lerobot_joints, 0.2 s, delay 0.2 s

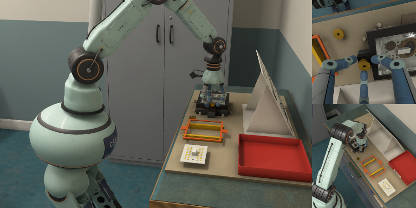R joints -31 33 98 -6 44 -15, 436 270 78, 1 0 -100, 65 76 0, 37, tips 0 -27 146, 23 14 146, -23 13 146. Torso joints 287. Base. Camera 509 -1284 617, -19 92 -33, 98 20 1
{"j1.pos": -31.2, "j2.pos": 32.6, "j3.pos": 97.6, "j4.pos": -5.8, "j5.pos": 43.6, "j6.pos": -14.5, "grip.pos": 26, "thumb_x.pos": 0.0, "thumb_y.pos": -26.5, "thumb_z.pos": 146.3, "index_x.pos": 22.9, "index_y.pos": 13.6, "index_z.pos": 145.9, "middle_x.pos": -22.6, "middle_y.pos": 13.1, "middle_z.pos": 146.2, "t1.pos": 287.4, "forward.pos": 0.0, "left.pos": 0.0, "turn_left.pos": 0.0}

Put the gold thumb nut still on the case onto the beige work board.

{"j1.pos": -31.0, "j2.pos": 32.7, "j3.pos": 97.4, "j4.pos": -5.2, "j5.pos": 43.9, "j6.pos": 35.8, "grip.pos": 26, "thumb_x.pos": 0.0, "thumb_y.pos": -26.5, "thumb_z.pos": 146.4, "index_x.pos": 23.0, "index_y.pos": 14.1, "index_z.pos": 146.0, "middle_x.pos": -22.5, "middle_y.pos": 13.0, "middle_z.pos": 146.1, "t1.pos": 287.4, "forward.pos": 0.0, "left.pos": 0.0, "turn_left.pos": 0.0}
